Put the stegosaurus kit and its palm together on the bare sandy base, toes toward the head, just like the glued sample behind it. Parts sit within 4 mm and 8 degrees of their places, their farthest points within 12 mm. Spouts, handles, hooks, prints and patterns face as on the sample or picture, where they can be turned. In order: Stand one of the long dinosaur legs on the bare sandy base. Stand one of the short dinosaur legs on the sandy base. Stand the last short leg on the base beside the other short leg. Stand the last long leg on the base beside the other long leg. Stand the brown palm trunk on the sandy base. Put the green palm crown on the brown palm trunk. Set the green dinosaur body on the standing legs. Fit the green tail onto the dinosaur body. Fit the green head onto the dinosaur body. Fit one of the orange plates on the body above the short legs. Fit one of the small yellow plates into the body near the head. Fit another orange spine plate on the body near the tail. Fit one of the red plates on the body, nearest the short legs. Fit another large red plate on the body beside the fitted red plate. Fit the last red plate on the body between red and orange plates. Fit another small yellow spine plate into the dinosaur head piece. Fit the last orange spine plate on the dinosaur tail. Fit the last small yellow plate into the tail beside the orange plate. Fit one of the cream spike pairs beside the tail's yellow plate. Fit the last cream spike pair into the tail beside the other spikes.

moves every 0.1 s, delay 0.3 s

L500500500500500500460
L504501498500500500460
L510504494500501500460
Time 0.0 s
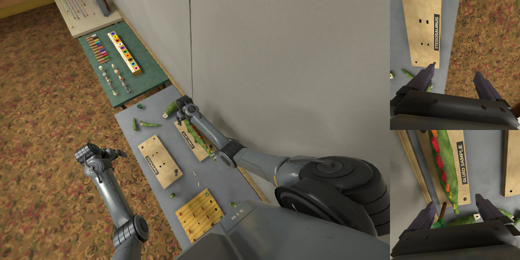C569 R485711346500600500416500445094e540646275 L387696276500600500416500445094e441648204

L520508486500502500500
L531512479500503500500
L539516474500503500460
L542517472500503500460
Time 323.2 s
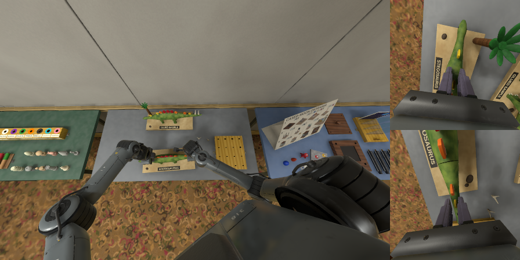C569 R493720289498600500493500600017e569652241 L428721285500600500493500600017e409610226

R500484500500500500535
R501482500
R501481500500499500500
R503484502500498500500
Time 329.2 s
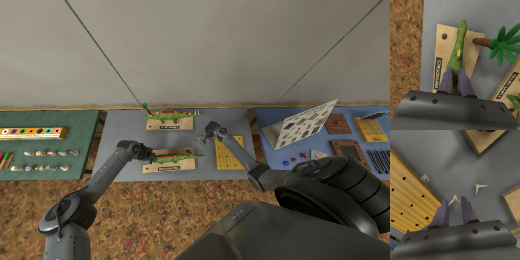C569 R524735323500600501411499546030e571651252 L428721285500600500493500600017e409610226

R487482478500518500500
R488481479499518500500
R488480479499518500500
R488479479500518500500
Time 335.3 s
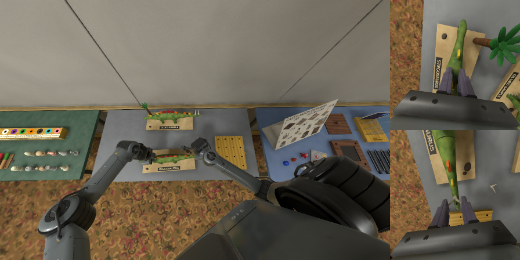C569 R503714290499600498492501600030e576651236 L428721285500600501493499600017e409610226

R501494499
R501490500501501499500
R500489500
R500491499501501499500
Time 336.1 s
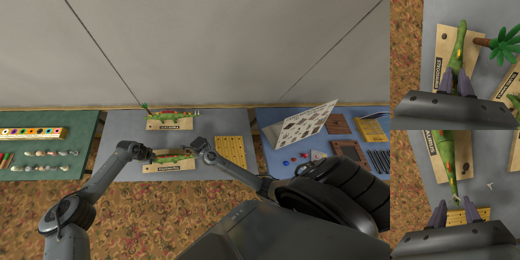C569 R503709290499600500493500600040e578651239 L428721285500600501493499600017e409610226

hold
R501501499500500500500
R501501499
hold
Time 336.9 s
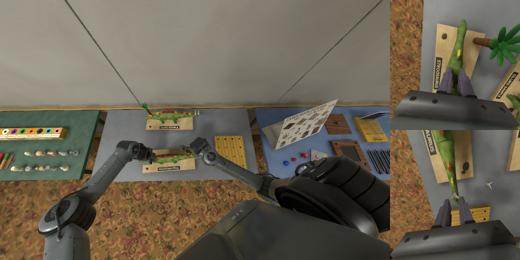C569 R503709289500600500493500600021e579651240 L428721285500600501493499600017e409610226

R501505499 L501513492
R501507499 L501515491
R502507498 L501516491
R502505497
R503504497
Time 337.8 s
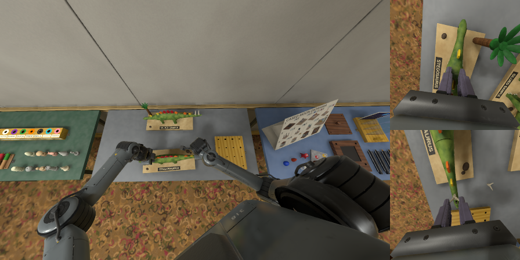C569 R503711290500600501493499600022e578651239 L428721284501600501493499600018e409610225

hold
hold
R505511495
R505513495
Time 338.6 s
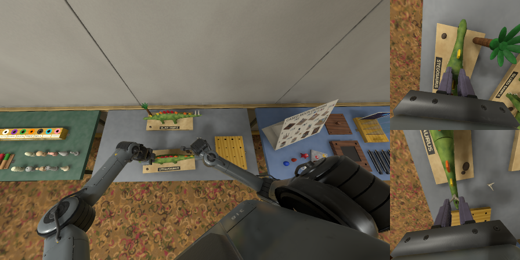C569 R503713290499600501493499600022e578651238 L428721284501600501493499600018e409610225

R504513496
hold
hold
hold
R505511495
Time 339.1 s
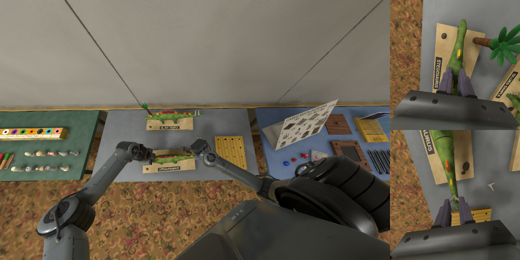C569 R503713290500600501493499600022e578651238 L428721284501600501493499600018e409610225

hold
hold
R505512495 L501517490
L502518489
hold
L502519489
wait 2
R504509496
R503505497
R502502498500500500500
R501499499
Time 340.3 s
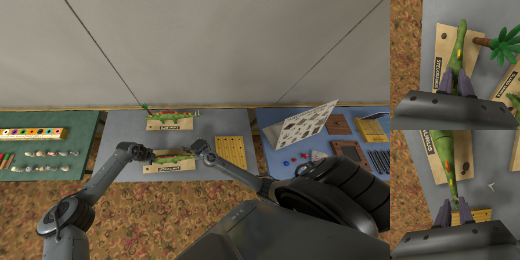C569 R505713288499600501493499600022e580650237 L429721282501600502493498600018e410610222

R501497499
R501494499
R502490498
R503485498499500499530e502500501
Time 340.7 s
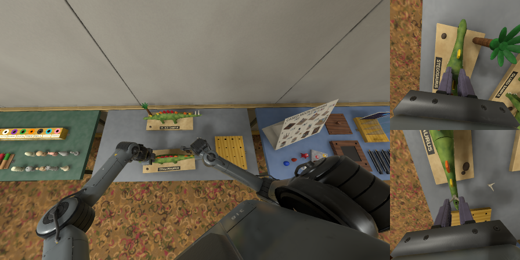C569 R504713288500600501493499600021e579650237 L429721282501600502493498600018e410610222

R503478498
R503474498499499500500
R503475499500497500500
R503480501500495499500
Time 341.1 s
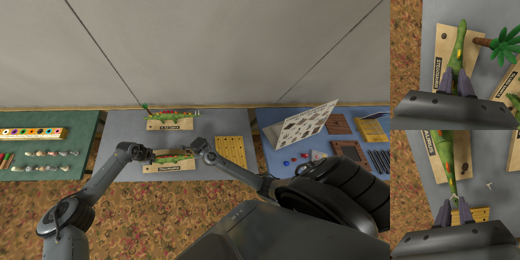C569 R504708288500600501493499600021e580650238 L429721282501600502493498600018e410610222

R503489505500492499500
R503499508499489500500
R503509511499485500500
R503515513500483500500
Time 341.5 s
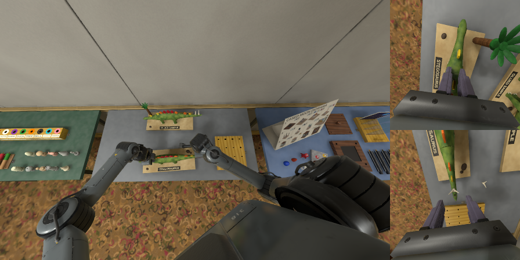C569 R504697289500600501488499599051e581650240 L429721282501600502493498600018e410610222

R503518515500482500500
R503519514500481500500
R503519514500481500500
R503519514500481500500
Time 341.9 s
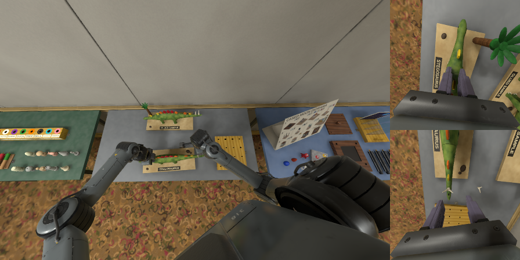C569 R505699295500600500467500595051e577651239 L429721282501600502493498600018e410610222

R503519515500482500500
R504519515500482500500
R504518514500481500500
R504518514501481500500
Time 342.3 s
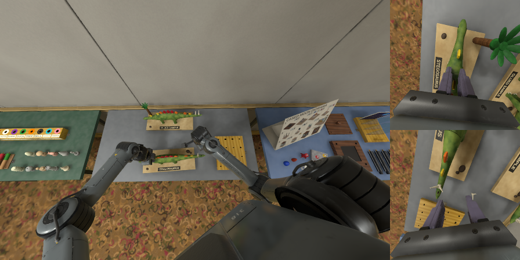C569 R505707302500600500441500581051e572651240 L429721282501600502493498600018e410610222

R504519514500482500500
R504519515500482499500
R503519514500481500500
R504519515500481500500
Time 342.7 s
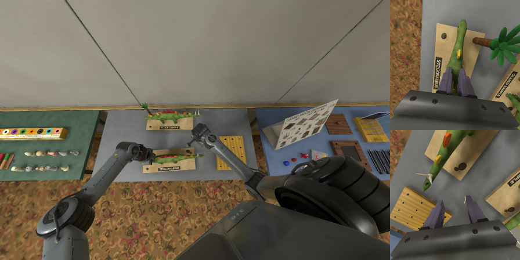C569 R506715309500600500421500561051e568651243 L429721282501600502493498600018e410610222

R503519514500482500500
R504518514500482500500
R504518513500482500500
R504518514500483500500e500496525
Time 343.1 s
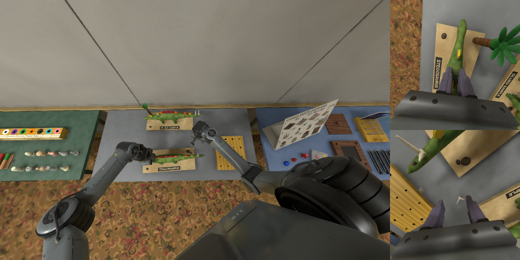C569 R506723317500600500407500536051e565651250 L429721282501600502493498600018e410610222

R503516511500485500500
R503514508500489500500
R503513503500493500500
R503510501500496500500
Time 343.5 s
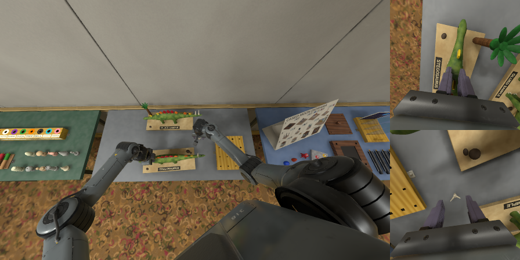C569 R507731324500600500400500509051e564650260 L429721282501600502493498600018e410610222

R503508500500498500500
R502506499
R502505497
hold
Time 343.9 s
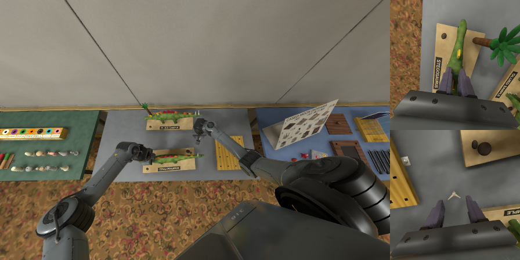C569 R507736327500600500400500496051e564648266 L429721282501600502493498600018e410610222

R503502497
hold
hold
hold
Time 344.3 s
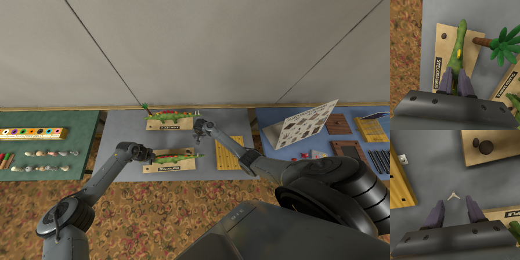C569 R507738327500600500400500496051e564648267 L429721282501600502493498600018e410610222

hold
hold
R503502496
R504502496
R504502496
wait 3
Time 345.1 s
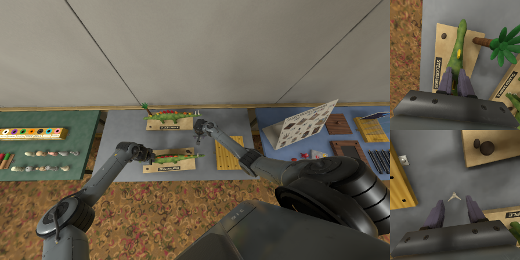C569 R508738327500600500400500496051e564648266 L429721282501600502493498600018e410610222

R502503498
R503505498
R503509498
R504512498
R504511498
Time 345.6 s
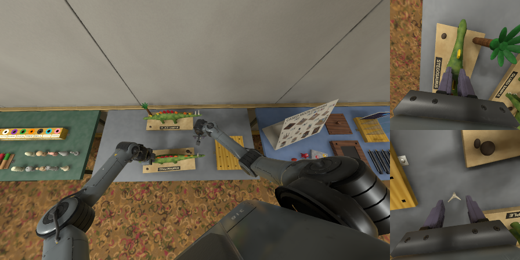C569 R507739327500600500400500496051e564648266 L429721282501600502493498600018e410610222

R504509498
R503507498500501500500
R503505498
hold
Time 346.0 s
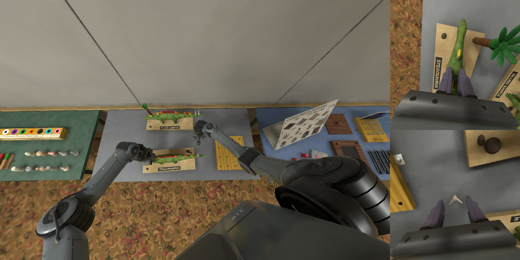C569 R508743327500600500400500496051e563648268 L429721282501600502493498600018e410610222

hold
R502501498499500499460
R502501497499500499460
R502501497500500500460
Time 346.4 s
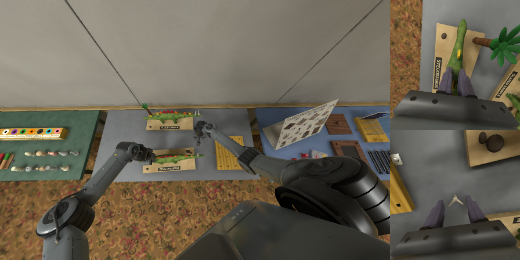C569 R508744327500600500400500497051e563648268 L429721282501600502493498600018e410610222

hold
R503501498
R503501498500500500460
R503501498500500500490
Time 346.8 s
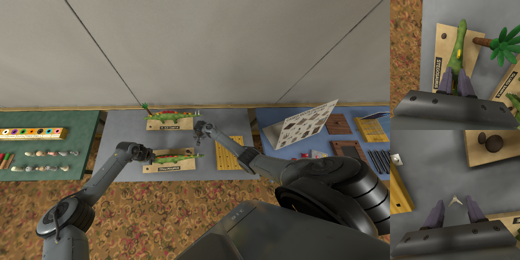C569 R508745327500600500400500497050e562647269 L429721282501600502493498600018e410610222

R503501497500500500490
R502501498500500500490
R502501498499500499490
hold
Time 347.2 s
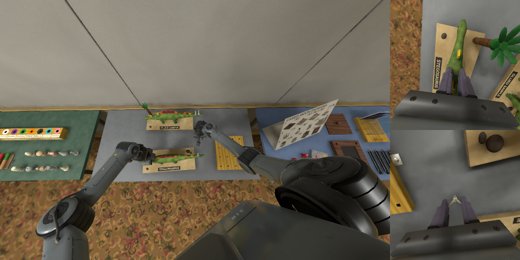C569 R508744327500600500400500497031e563648269 L429721282501600502493498600018e410610222

R503501497500500500500
hold
hold
hold
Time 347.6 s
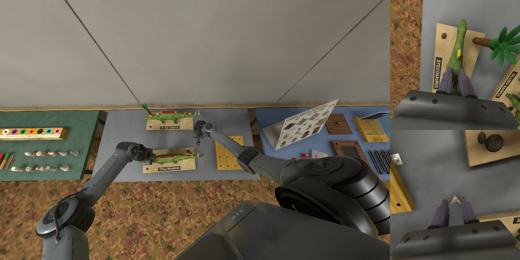C569 R508744327500600500400500497031e562647269 L429721282501600502493498600018e410610222

R502498498
R502495498
R503490497
R503485496500501500500
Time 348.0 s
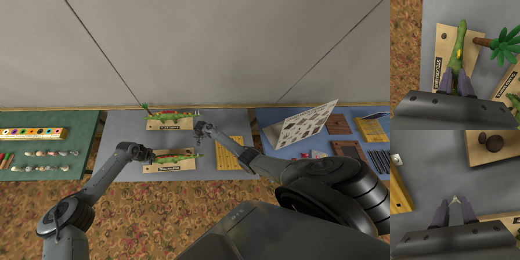C569 R508744327500600500400500497031e563648268 L429721282501600502493498600018e410610222

R503483494500504500500
R503484491499507499500
R503485487499511499500
R503486485500515500500
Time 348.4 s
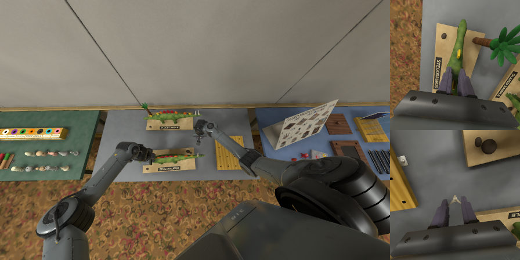C569 R508738327500600501400500498031e564648266 L429721282501600502493498600018e410610222

R503488482500517500500
R503488482500518500500
R503488482500518500500
R503487481500518499500
